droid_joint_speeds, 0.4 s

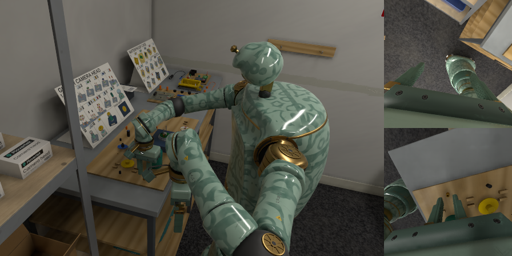R joints 79 14 -74 93 116 -127 47, 474 -23 904, 0 0 -100, 96 -29 0, 23. L joints 109 70 -85 138 143 -119 109, 341 271 1021, 0 0 -100, -1 -100 0, 110. Torso joints 285. Base. Camera 359 801 1586, -5 -87 -50, -100 2 8

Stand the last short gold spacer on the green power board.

[-0.05, -0.01, 0.00, -0.02, -0.07, 0.03, -0.04, 0.79, 0.00, 0.00, 0.00, 0.00, 0.00, 0.00, 0.00, 0.00, 0.000, 0.000, 0.000, 0.000]
